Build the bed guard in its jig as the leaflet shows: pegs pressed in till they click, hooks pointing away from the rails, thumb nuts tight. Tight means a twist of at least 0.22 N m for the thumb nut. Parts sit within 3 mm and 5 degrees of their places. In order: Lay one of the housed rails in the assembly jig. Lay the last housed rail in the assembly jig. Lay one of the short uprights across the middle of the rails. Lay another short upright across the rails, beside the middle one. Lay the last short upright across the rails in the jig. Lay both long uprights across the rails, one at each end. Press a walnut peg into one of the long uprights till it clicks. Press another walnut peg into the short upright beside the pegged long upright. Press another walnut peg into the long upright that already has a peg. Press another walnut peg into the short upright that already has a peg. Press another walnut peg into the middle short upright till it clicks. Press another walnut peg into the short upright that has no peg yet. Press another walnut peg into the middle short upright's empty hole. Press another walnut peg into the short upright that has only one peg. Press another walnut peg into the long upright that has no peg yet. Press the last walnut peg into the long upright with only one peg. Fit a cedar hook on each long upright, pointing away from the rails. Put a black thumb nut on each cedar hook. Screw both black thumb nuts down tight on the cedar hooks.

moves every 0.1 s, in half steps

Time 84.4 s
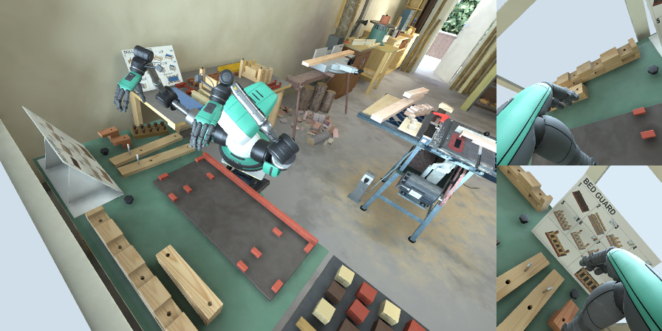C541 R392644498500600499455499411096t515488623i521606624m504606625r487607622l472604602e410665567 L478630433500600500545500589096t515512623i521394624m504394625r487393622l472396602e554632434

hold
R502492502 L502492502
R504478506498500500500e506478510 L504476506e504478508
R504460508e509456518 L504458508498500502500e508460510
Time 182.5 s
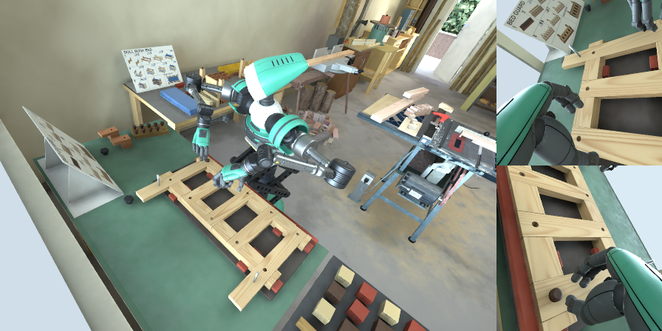C541 R474690480498600499504500400020t519535623i524570625m507570625r490540566l479539559e443646583 L508670413499600497599500485067t515494624i524412625m506412625r490460566l478461560e612643421

R429492579t496490501e518502603 L491498516
R422498585t496490501e526508605 L498500506
R422500585e532512599
R422502585t499497500e536510590
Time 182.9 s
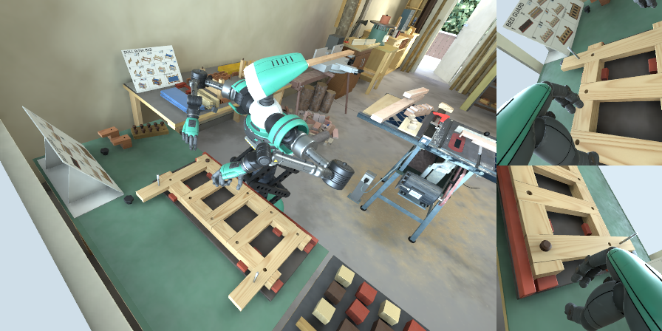C541 R459689497498600498504499400030t515525624i524570625m507570625r490540566l479539559e448648605 L507670415499600497599500485067t515494624i524412625m506412625r490460566l478461560e611644420

R422500585e541508582
R422502587e543508574
R422500587e541504562
R422504587e540504554
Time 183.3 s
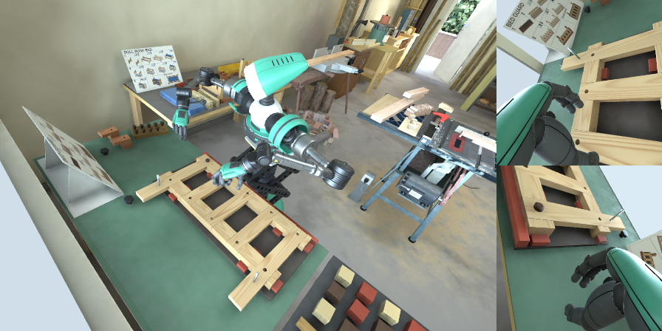C541 R441689517498600499504499400031t515524624i524570625m507570625r490540566l479539559e457649620 L507670415499600497599500485067t515494624i524412625m506412625r490460566l478461560e611644420

R420502585
R420502585
R422502585
R422502587
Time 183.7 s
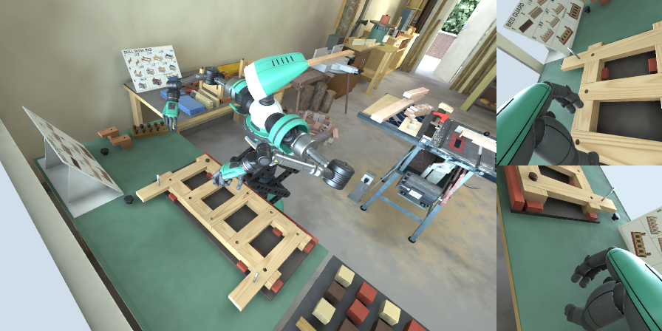C541 R425690534498600499504499400031t515524624i524570625m507570625r490540566l479539559e464650629 L507670415499600497599500485067t515494624i524412625m506412625r490460566l478461560e611644420

R420500585
R422502585
R425502581
R431502575
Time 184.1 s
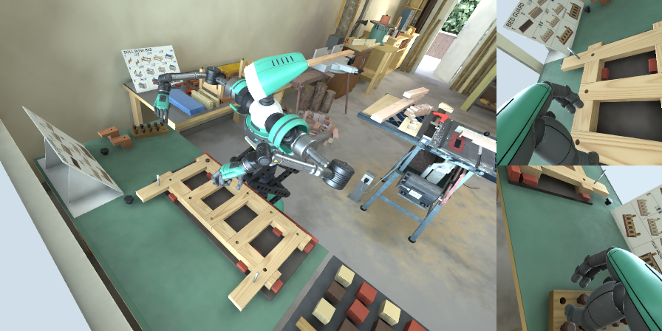C541 R411690549498600499504499400031t515524624i524570625m507570625r490540566l479539559e466650631 L507670415499600497599500485067t515494624i524412625m506412625r490460566l478461560e611644420

R448500558
R464500539
R483500517
hold
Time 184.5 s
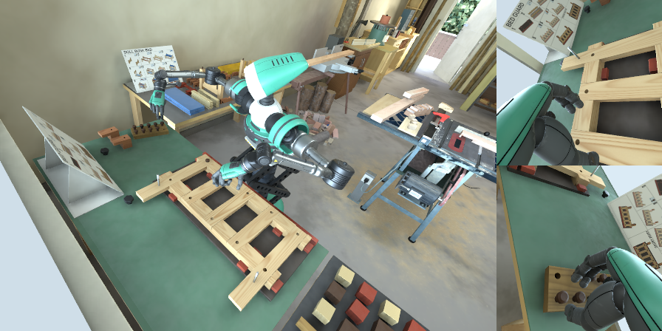C541 R402690558498600499504499400031t515524624i524570625m507570625r490540566l479539559e466650631 L507670415499600497599500485067t515494624i524412625m506412625r490460566l478461560e611644420

hold
R500500500500500498500
hold
R500500500500500500500
R502502500
